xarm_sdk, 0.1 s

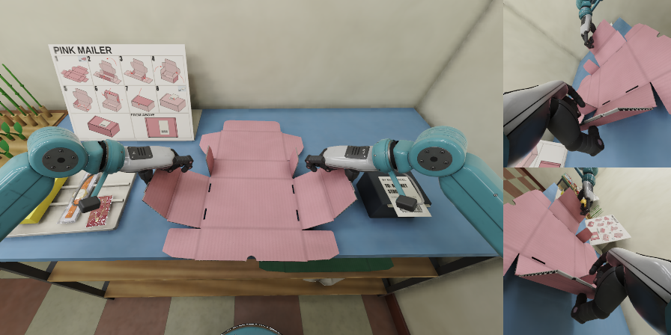R 497 -180 97, 23 12 -97, 43 88 21, 28, tips 16 18 106, 16 77 108, 6 44 75. L 494 191 99, 23 -11 -97, -43 88 -21, 28, tips 18 -17 107, 16 -77 108, 6 -43 74. Base. Head 0 50. Camera 185 0 503, 64 0 -76, 0 -100 0
right.set_servo_cartesian([496.6, -180.0, 97.3, 167.8, 8.7, 152.1])
right.set_gripper_position(246)
right.move_thumb(16.3, 17.6, 106.3)
right.move_index(16.2, 77.2, 107.6)
right.move_middle(6.0, 43.6, 74.7)
left.set_servo_cartesian([494.1, 190.8, 98.6, -167.9, 8.8, -151.8])
left.set_gripper_position(250)
left.move_thumb(17.6, -17.0, 106.5)
left.move_index(16.1, -77.1, 107.9)
left.move_middle(6.4, -43.3, 74.3)
base.move(0.0, 0.0, 0.0)
head.move(0.0, 49.9)

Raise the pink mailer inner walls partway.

right.set_servo_cartesian([451.8, -179.1, 78.3, 168.0, 7.1, 153.7])
right.set_gripper_position(248)
right.move_thumb(16.6, 17.9, 105.9)
right.move_index(16.2, 76.6, 107.5)
right.move_middle(5.9, 44.3, 74.5)
left.set_servo_cartesian([449.1, 189.2, 80.0, -168.0, 7.4, -153.2])
left.set_gripper_position(245)
left.move_thumb(16.5, -16.9, 106.6)
left.move_index(15.8, -77.1, 108.0)
left.move_middle(6.4, -43.2, 74.3)
base.move(0.1, 0.0, 0.0)
head.move(0.1, 49.9)
